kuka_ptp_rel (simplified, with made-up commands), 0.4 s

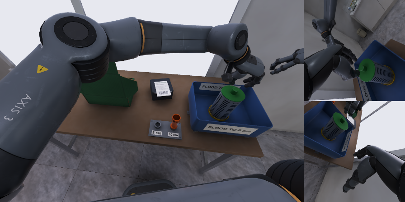R joints 100 115 -121 66 -32 68 70, 459 -637 248, 23 -25 -94, 55 83 -8, 96, tips 17 -13 122, 29 103 124, 6 107 125, -13 40 67. L joints 112 3 -93 57 -41 32 127, 425 -385 251, 26 -23 -94, 28 95 -15, 31, tips 15 -26 123, 26 -73 125, 6 -73 125, -13 -42 58. Torso joints 582. Base. Camera 125 -11 570, 62 -8 -78, -13 -99 0

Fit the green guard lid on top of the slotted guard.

R: PTP_REL {A1 -0.12, A2 -0.22, A3 -0.22, A4 -0.33, A5 0.41, A6 0.03, A7 -0.30}
L: PTP_REL {A1 4.52, A2 9.79, A3 1.09, A4 12.43, A5 -1.16, A6 -0.36, A7 5.33}
L: GRIP(82.1)
L: SET_thumb({thumb_x 1.5, thumb_y 20.7, thumb_z 0.7})
L: SET_index({index_x 1.4, index_y -18.0, index_z 1.1})
L: SET_middle({middle_x 0.0, middle_y -21.4, middle_z 0.5})
L: SET_ring({ring_x 0.2, ring_y 1.0, ring_z 4.8})
